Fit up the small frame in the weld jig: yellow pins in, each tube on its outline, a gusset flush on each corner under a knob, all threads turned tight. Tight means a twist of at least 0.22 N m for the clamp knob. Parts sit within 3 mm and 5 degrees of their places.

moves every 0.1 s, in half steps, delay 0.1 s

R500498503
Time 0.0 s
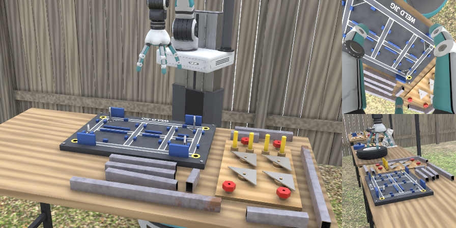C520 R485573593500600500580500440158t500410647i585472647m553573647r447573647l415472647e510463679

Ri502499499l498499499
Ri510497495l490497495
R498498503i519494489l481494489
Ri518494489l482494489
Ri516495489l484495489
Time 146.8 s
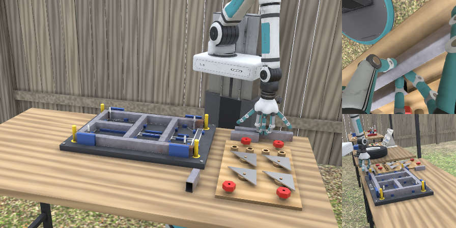C520 R602642589500600500476500403021t500481646i609464632m510516646r492516646l392465634e589482615

Ri494502505m488477483r513474481l504502503
Ri494502505m489477484r512474481l503501502
Ri494502504r511473482
Ri494502504m490476484
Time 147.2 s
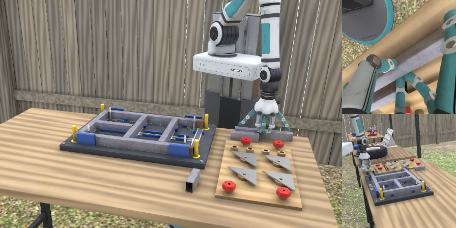C520 R602642589500600500476500403020t500481646i603467638m508516645r493516646l401468641e589482615

R499496502i494502504r510473482l498499499
Ri493502504m491476484
Ri493502504
Rr509472481
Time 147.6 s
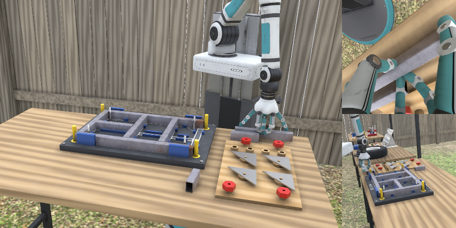C520 R602642589500600500476500403020t500481646i595469642m509516645r493516646l401468641e589482615

Ri496502502m491476484
hold
Ri511496492m492476484l494498495
Ri514495491
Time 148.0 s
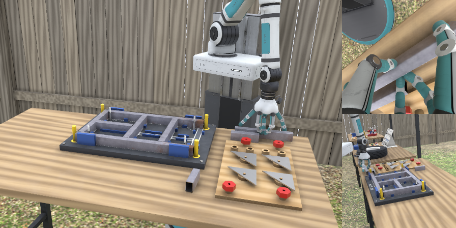C520 R602642589500600500476500403020t500481646i592470643m509516645r492516646l400467640e589482615

Ri514495490l494498495
Ri513496490l494498494
Rl493498493
hold
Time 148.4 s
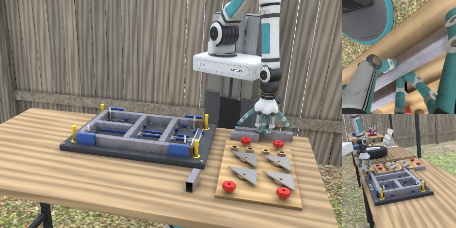C520 R602642589500600500476500403020t500481646i609464631m509516645r492516646l392465633e589482615

hold
hold
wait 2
R497480500
R493462500500502500500
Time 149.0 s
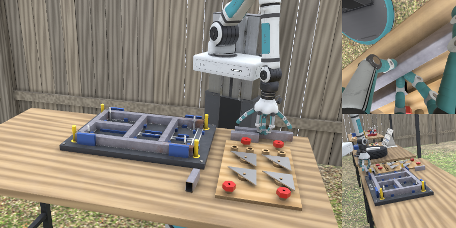C520 R602642589500600500476500403020t500481646i611464630m509515645r492516646l389464630e588481616

R478444497500510500500
R460434491500524500500
R441430480500542500500
R425436474500558500500
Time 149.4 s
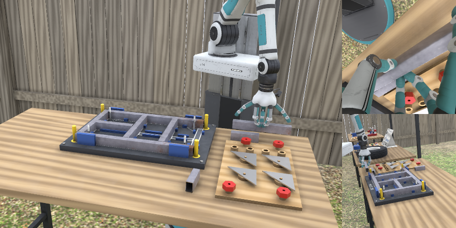C520 R595630587500600500464500407020t500481646i611464630m509515645r492516646l389464630e579472625

R411444476500564500500
R403450480500566500500
R400456478499566502500
R398462474499566502500
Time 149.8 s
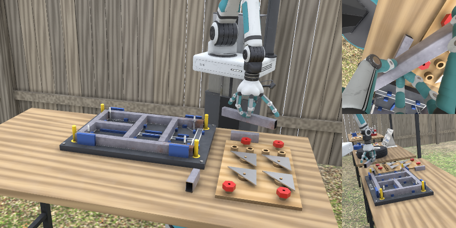C520 R573617581501600500420500440020t500481646i611464630m509515645r492516646l389464630e567467632

R398464471499566502500
R398466471502566501500
R395470472502566501500
R395474472499564502500
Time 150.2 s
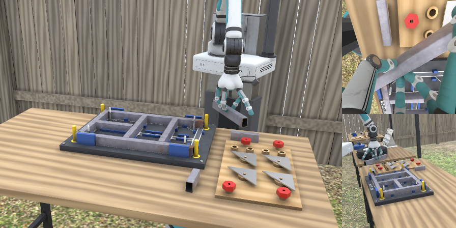C520 R550611574501600500401501486020t500481646i611464630m509515645r492516646l389464630e558466634

R395478472499558502500
R398486471500550503500
R417514478500532503500
R444542485499512502500
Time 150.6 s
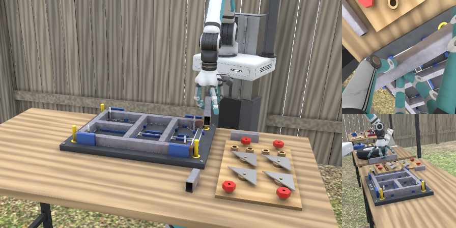C520 R531608569500600500402500521020t500481646i611464630m509515645r492516646l389464630e550469630

R473558493499502502500
R493562500
R500548503
R500528503
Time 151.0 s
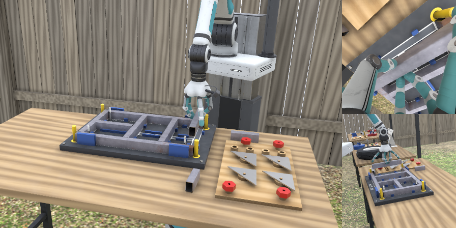C520 R526622567500600500403500524020t500481646i611464630m509515645r492516646l389464630e545475621

hold
R500498503
R500496503
hold
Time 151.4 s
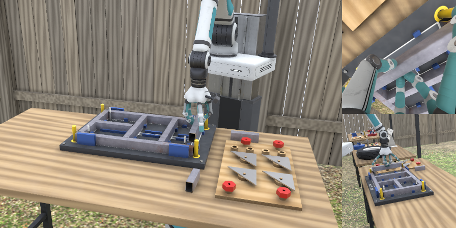C520 R526624567500600500403500523020t500481646i611464630m509515645r492516646l389464630e545476619

hold
hold
R499496504503502500500
R499498504507504497500
R499500504508504496500
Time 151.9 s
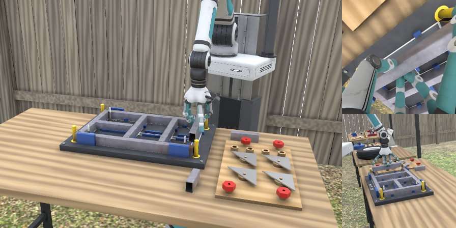C520 R526624568500600502403500524020t500481646i611464630m509515645r492516646l389464630e545477619

R499504504
R499508504
R499506502
R498502496
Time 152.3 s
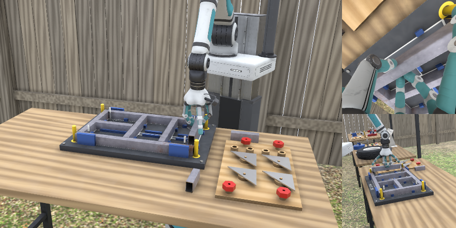C520 R526627568502600505403501526020t500481646i611464630m509515645r492516646l389464630e544478617

R498500496
R500502500
R500502503
R499502504497500500500
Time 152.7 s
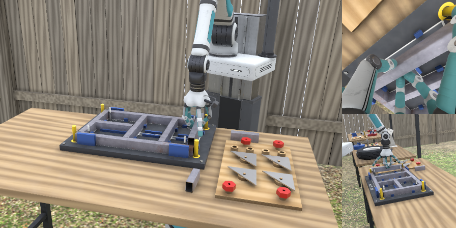C520 R525628567502600505403501526020t500481646i611464630m509515645r492516646l389464630e543479615

R499504504496500502500
R501506506496500502500
R501506506
R499506504497500500500
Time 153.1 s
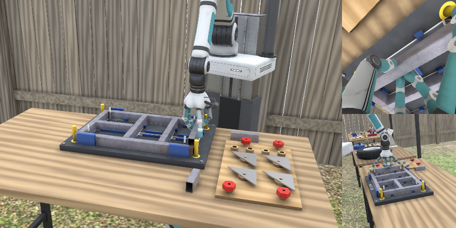C520 R526630567501600502403500526020t500481646i611464630m509515645r492516646l389464630e543480615

R499506504
R499506504498500499500
R500508503
R500508503
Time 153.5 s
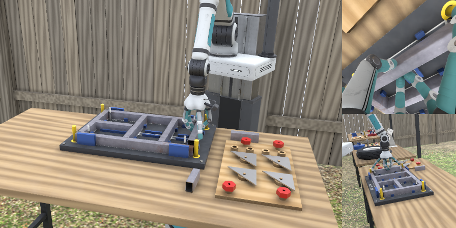C520 R525632568501600501403501526020t500481646i611464630m509515645r492516646l389464630e543481614

R500506503
R500506503
R499506502
R498508503
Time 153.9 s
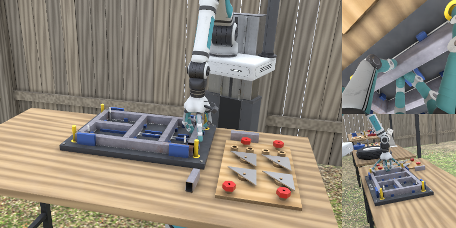C520 R526635568501600501403501526020t500481646i611464630m509515645r492516646l389464630e542482612

R499506504
R500502503
hold
hold
